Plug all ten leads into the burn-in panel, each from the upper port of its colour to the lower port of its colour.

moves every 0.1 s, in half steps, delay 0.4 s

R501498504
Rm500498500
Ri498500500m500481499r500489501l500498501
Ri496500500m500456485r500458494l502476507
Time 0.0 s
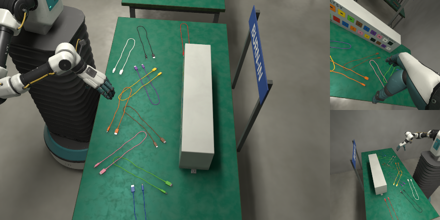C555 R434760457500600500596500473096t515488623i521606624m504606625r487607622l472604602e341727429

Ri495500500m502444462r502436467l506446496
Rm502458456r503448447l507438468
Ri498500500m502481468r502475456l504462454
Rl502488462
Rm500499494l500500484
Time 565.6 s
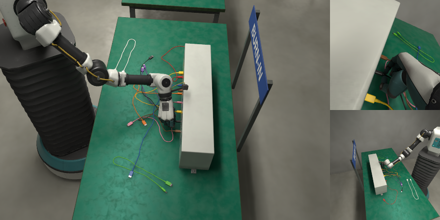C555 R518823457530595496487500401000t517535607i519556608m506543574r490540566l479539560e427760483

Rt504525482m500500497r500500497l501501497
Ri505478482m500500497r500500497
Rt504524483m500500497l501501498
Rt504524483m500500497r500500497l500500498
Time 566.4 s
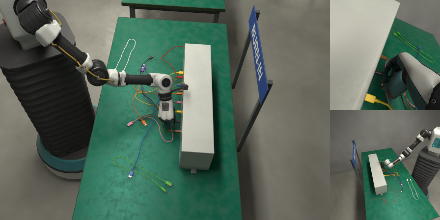C555 R518822457530595496487500401000t517539605i520551606m507543568r490540561l479540555e427760483

R505496502
R507494502i506476480m500501499r499501499l500501499
R509494501
R511494500
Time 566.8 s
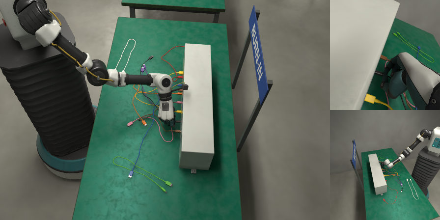C555 R518822457530595496487500401000t517539605i519551607m507543565r490540559l479540553e427760483

R511492502m500501499r500502499
hold
R511492502
hold
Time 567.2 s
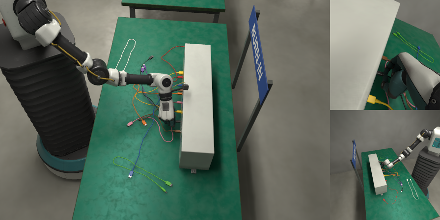C555 R518822457530595496487500401000t516539605i519551607m507544563r490542557l478542551e428760483

R513492501
hold
hold
R503494503
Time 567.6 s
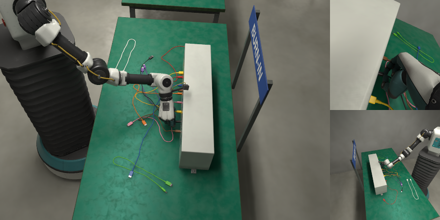C555 R518822457530595496487500401000t515539605i519551607m507545562r490543556l478542551e429759484

R495496504i506476480
R494498502t505519488i504483487m500500502r500499502l500499501
Rt503504496i501499496m500499507r500497506l501499502
Rt502493502i499510501m500499507r500497508l501498507
Rt501491502i498512501m500499509r500498507l500498505
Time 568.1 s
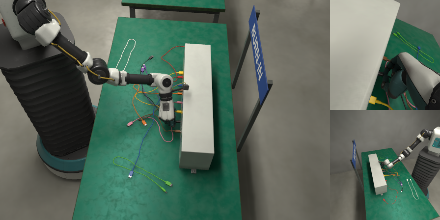C555 R518822457530595496487500401000t515539605i519551607m507545562r490543556l478542551e428759483

Rt501491503i498512502l500499503
Rt500495500i499505500m500500504r500500502l500500502
Rt500499499r500500502
Rt500501499i500498500
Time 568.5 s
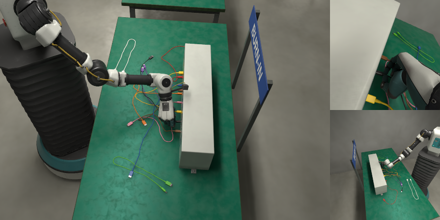C555 R518822457530595496487500401000t517538605i519554606m507544568r490541561l479540554e427760483

R498498501l500500501
R498500501t500505500i501495500l501500501
Ri501495500
Ri501495500
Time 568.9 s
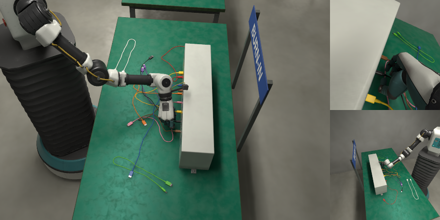C555 R518822457530595496487500401009t518530607i518564607m507544574r490540566l478539558e427760483

Ri500495500
Rt500501500i500495500
Rt500502500i500495500
Rt500503500i501495500
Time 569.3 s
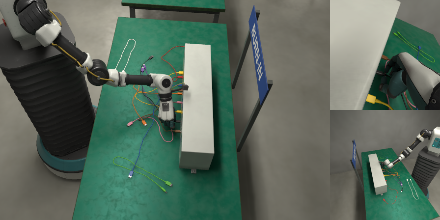C555 R518823457530595496487500401003t518534607i519559608m507544574r490540566l479539559e427760483

Rt500501499i500498499
Rt501509494i502491494m500500498r500500498l500500499
Rt503518489i504483488m500500497r500500497l500500497
Rt503521486i504481486
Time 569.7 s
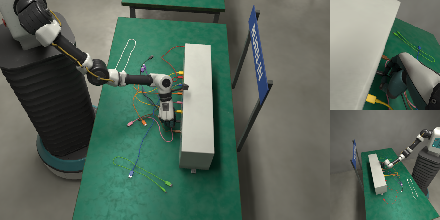C555 R518823457530595496487500401000t517535607i519554608m507544574r490540566l479539559e427760483

R498496501t503520488m500500497r500500497
Rt503518489i504484488m500500497r500500497l501501498
Rt502514492i503487491m500500497l501501498
Rt502516490i503485489m500500497r500500497l500501498
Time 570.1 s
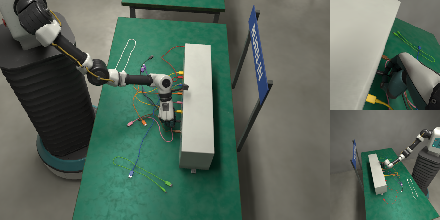C555 R518823457530595496487500401000t518539604i519550606m507544571r490540564l479540557e427760483

Rt503519487i504483485m500500497r500500497l500500498
Rt503521486i504482484
Rt502516490i503487489m499500500r500501500
Rt501503497i500501496m499499503r500500502l501499502
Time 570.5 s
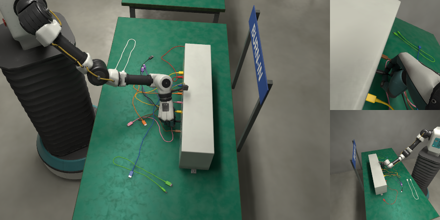C555 R518824457530595496487500401000t518540605i520549607m507544568r490540561l479540555e427760483

R494482500t500491502i498513500m500500507r500501505l500499506
R489466498t500487503i498515501m500500507l500499505
R485442488500498500500t500486503i498513501r500501503
R483436478t500492500i499506501r500500502l500500502
R485456454500492500500t500499499m500500501r500500502
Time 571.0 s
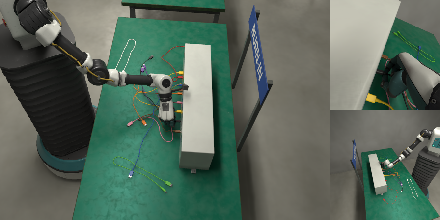C555 R518823457530595496487500401000t517541605i520550607m506544567r490540560l479540554e427760483

R482490434500488500500
R484520440501490502500
R490532461500494500500
R494526485
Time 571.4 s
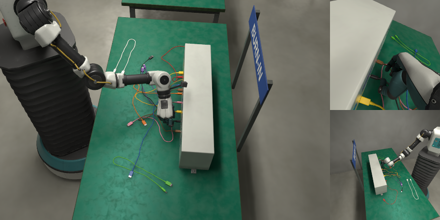C555 R516814455531595496488500401013t517527608i517565608m506544574r490541564l479539559e424762477

hold
R497498503500500500500
R497498503
hold
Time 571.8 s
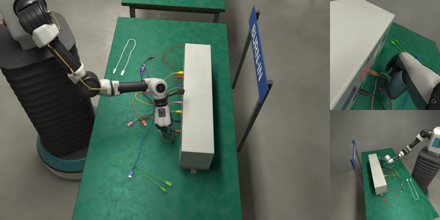C555 R514816444530595498495500400011t517528607i517565608m506544574r490541566l479539560e420762467

R503500501500502500500
R509506501500506500500
R513512501500510500500
R513514501500512500500
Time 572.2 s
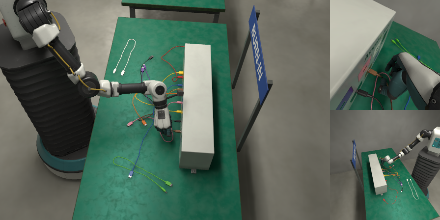C555 R513818444530595498495500400011t517529607i517565608m506544574r490541566l479539560e419762467

R511510502500510500500
R505504502
hold
R498496501
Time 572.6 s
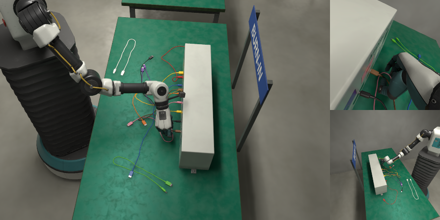C555 R515820443530595497491500400011t517529607i517565608m506544574r490541566l479539560e422761471

Rt500505500i501495500
hold
Ri501495500
Rt500502500i500495500
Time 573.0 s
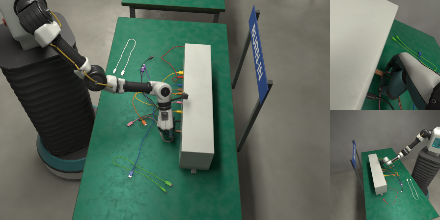C555 R517822443530595496487500401011t517529607i517565608m506544574r490541566l479539560e426759474

Ri500495500
Rt500501500i500495500
Rt500503500i501494500
Rt500503500i501494500
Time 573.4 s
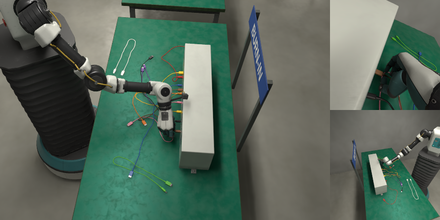C555 R517822443530595496487500401004t517533607i518561608m506544574r490541566l479539560e426759474

Rt500503499
Ri501496497
Rt502514492i503486490m500500498r500500498l500500498
Rt503524483i505478481m500500497r500500497
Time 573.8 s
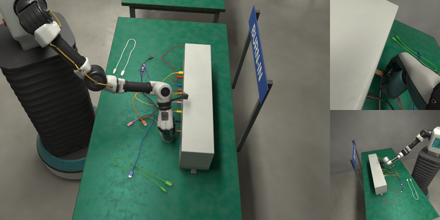C555 R517822443530595496487500401000t517535607i519555609m506544574r490541566l479539560e426759474

Rt504527479i506476478m500500497l501500497
Rm500500497r500500497
Rt505526481m500500497r500500497l501501497
Ri506476479m500500497
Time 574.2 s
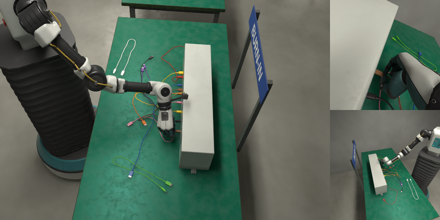C555 R517822443530595496487500401000t517536606i519552608m506544574r490541566l479539559e426759474

Rt505526480m500500497r500500497l500500498
Rm500500497l500500498
R500496500m500500497r499500497l500500498
R502496499
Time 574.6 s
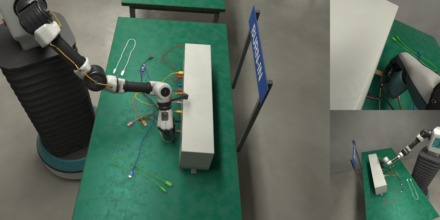C555 R517822443530595496487500401000t517538606i519551607m507544570r491541562l479539556e426759474

R504494499m500500497r500501498l500501498
R506492500t504523483i505478482m500501498
R508492499t504521485i505480484r500502499l500501499
R510492498t504519488i504482487m500501501
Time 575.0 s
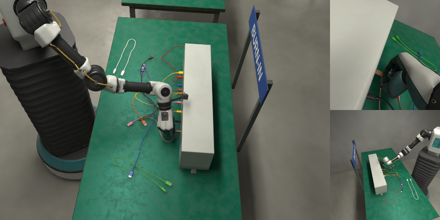C555 R517822443530595496487500401000t517539606i519551607m507544565r490540558l479540553e426759474

R511490502t504516490i504484489m500500502r499501501l500500501
R512490504
Rt504515491i503485490m500499502r500500502l501500502
R512492504
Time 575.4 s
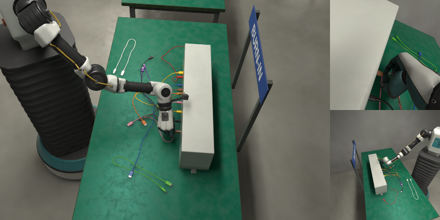C555 R517822443530595496486500401000t516538606i519551607m507545563r490542557l478541552e427759475

R514492503t505516490i504484489
R515490505
Rt505517489i504483487
hold
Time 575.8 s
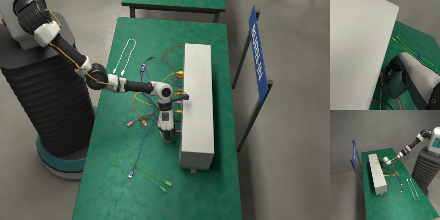C555 R518822442529595496486500401000t515538606i519551608m507544566r490542558l478541553e428758475

Rt505518488
Rt505519488i504482486
hold
R510492505t506520487i505481485r500500499l500500499
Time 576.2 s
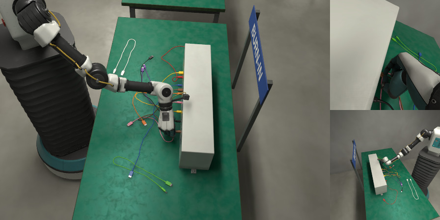C555 R518822443529596496486500401000t515538606i519551608m507544566r490542559l479541554e429758476

R504494505
R499496503t506521486i505480484m500501499
R495496504
R493496505t506522485i505479483
hold
Rt506523484i506478482r500500499
hold
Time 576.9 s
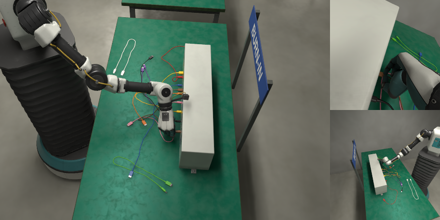C555 R518822443530595496487500401000t515539606i519551608m507544565r490542558l478541553e428758475

Rt506524482i506478480m500500499l500500499
Ri506477480
Rt505519486i504483485m500500501r500500501l500500501
Rt503506495i501497495m500498504r500499502l501499504
Rt502494499i499511499m499499508r500498506l501497505
Rt502490501i498514500m499500505r500499504l500498505
R494496500t501488503i498515501m500500503l500499504
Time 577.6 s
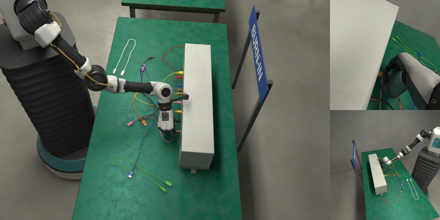C555 R518822443530595496487500401000t515539607i519551608m507545564r490542557l478541552e427759474

Rt500493501i499507501m500500502r500500502
Rt500498499i500501500m500500502
Rt500501499m500500503r500500502
R492486501499498498500r500500502
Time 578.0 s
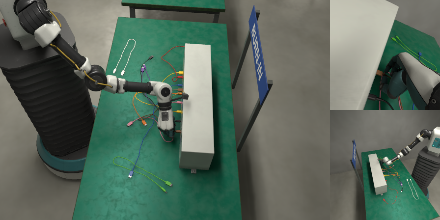C555 R517822443530595496487500401002t517534606i518559607m506544571r490540562l479539557e427759474

R482474503499494496500
R477472502500490494500
R477478502499488492500r500500501
R484486502500490494500
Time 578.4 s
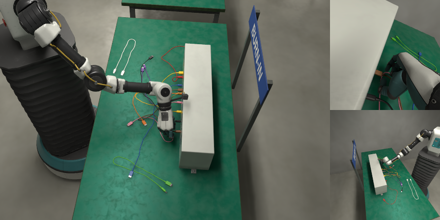C555 R517822443530595496487500401012t517528606i518566608m506543573r490540564l478539559e426759474

R492492503
hold
hold
hold
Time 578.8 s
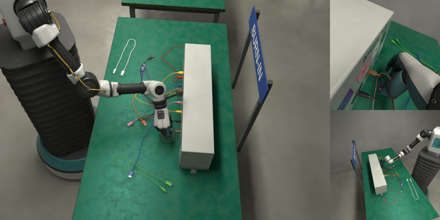C555 R513818443534594498494500400011t517529607i518565608m506543574r490540566l479539559e419762467

R504498522501504502500
R508498546500508504500
R514500565500510506500
R515502565500510506500
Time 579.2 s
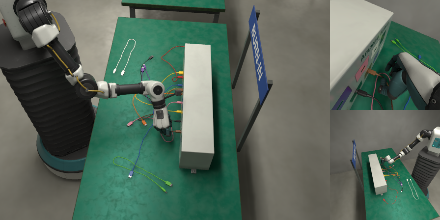C555 R513817444535594498495500400011t517529607i518565608m506543574r490540566l479539559e417763465

R515508546500508504500
R511514524
R507518508
R504516500
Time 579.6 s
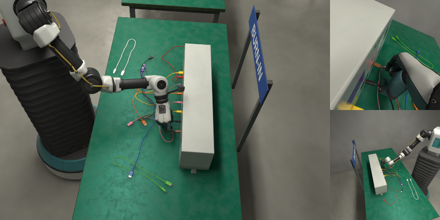C555 R515818452532595497490500401011t517529607i518565608m506543574r490540566l479539559e421763474

hold
R498500501
hold
Rt500505500i500495500
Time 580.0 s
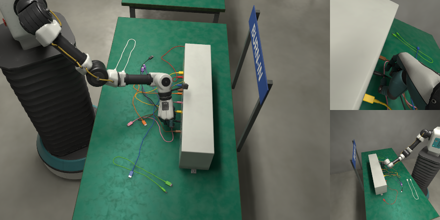C555 R518822457530595496487500401011t517529607i518565608m506543574r490540566l479539559e426761482

hold
Ri500495500
Ri501495500
R496496501t500501500i501495500
Rt500497500i501495500
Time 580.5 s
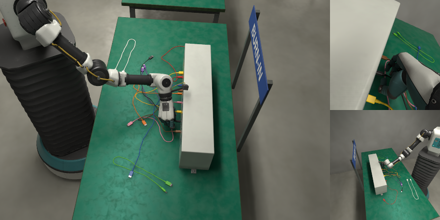C555 R518823457530595496487500401008t517531607i518563608m506543574r490540566l479539559e427760483

Rt500496500i500495500
Ri500495500
Rt500503499i500498499
Rt501514494i502491493m500500498r500500498l500501499
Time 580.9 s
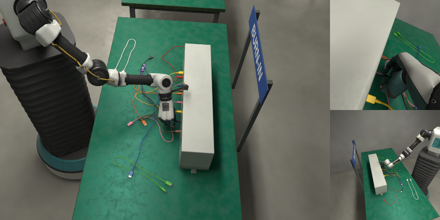C555 R518823457530595496487500401002t517534607i519558608m506543574r490540566l479539559e427760483

Rt500505500i500498500m500501500r499500500l500500501
Rt501500500i500499500m499500500l500500501
Rt501510495i501490494m500500499r500500499l501500499
R498496501t503522486i504480484m500500497r500500497l501500497
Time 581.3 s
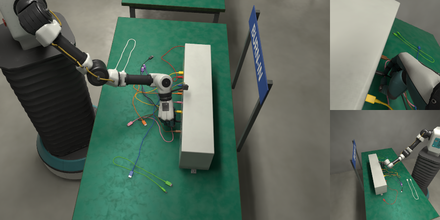C555 R518823457530595496487500401001t517532606i519553608m506543574r490540566l479539559e427760483

Rt504526482i506477480
Rt504526482i505477480m500500497r500500497l501500497
Rt504523484i505479482m500500497r500500497
Rt503520487i504482485m500500497l501501498
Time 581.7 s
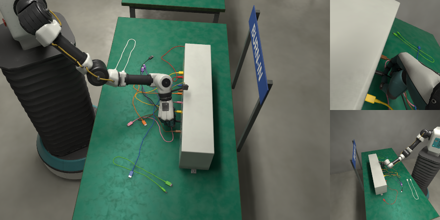C555 R518823457530595496487500401000t518536605i520550607m506544573r490540565l479539559e427760483

Rt504523484i505480481m500500497r500500497l500500498
Rt505525481i506478478m500500497l500500498
Rt505526480i506477477m500500497r500501497l500500498
Ri506477477r500500498
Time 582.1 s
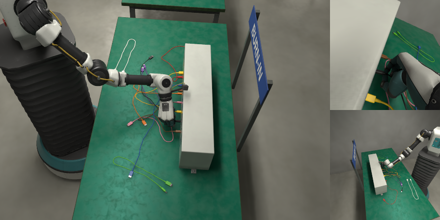C555 R518823457530595496487500401000t517540605i520548607m506544569r490540561l479539555e427760483

Rt503518487i504485485m500500501r500500501l500500501
R501494497t501503497i500502496m500500505r500498503
R506492498500498500500t500490501i498516500r500500505l500500504
R512488498500494500500t501487503i498517501m500500503r500500504
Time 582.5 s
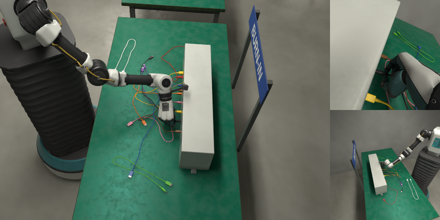C555 R518823457530595496487500401000t517540606i520548608m506544565r490540558l479540553e427760483

R516486498500492500500t501485504m500500503
R515490499t502490502r500500502l500500502
R507494502500496500500t501498499m500500504r500500502
Rt500502499l500500502
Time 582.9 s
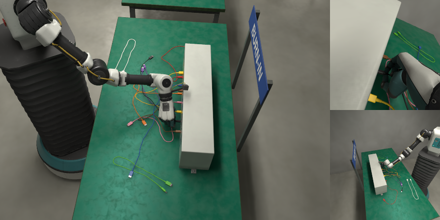C555 R519823457530595496488500401000t516536605i519556606m507544569r490539562l478539555e428760484

Rr500500502
Rt500505500i501495500l501500502
Rt500505500
Ri500495500r500501500
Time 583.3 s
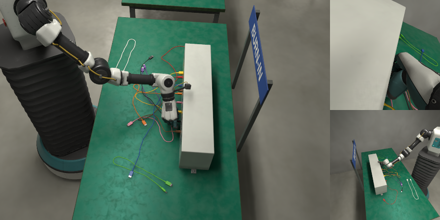C555 R522821457531595497491500400015t518525608i518566608m507544572r490540564l478539558e430758484

Ri500495499
Rt500502499i500495500
Rt500502499i501495500
Ri501495500
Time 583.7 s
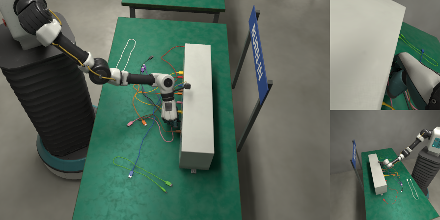C555 R522822457531595497492500400008t518530607i518562608m506544574r490540566l479539560e430758484

Rt500498500i501495500
Rt500504498i500495497l500500499
Rt502516491i503487490m500500497r500500498l500500497
Rt503526484i505480483r500500497
